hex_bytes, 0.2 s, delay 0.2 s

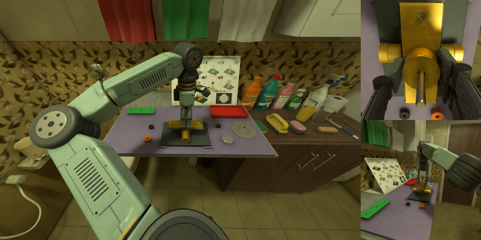R 24 333 398, 1 100 0, -1 0 -100, 42. Base. Camera 439, 0 65 76, 100 0 0

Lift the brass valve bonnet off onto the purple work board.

8007FE6F0800800800C91800800800
